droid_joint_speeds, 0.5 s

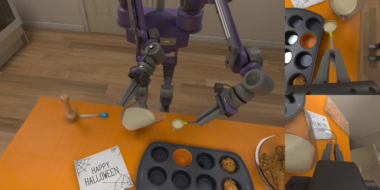R joints -24 43 141 -65 52 25, 658 -56 152, 82 -40 -40, 1 -70 71, 9. L joints 17 58 108 37 91 86, 666 238 116, 9 -58 -81, -97 -23 5, 12. Torso joints 325. Camera 1175 108 756, -68 -12 -72, -17 99 0

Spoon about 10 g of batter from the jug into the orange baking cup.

[0.19, -0.10, 0.05, 0.34, -0.25, -0.01, 1.00, 0.02, 0.04, 0.19, 0.01, -0.40, 0.56, 0.90, 0.000]
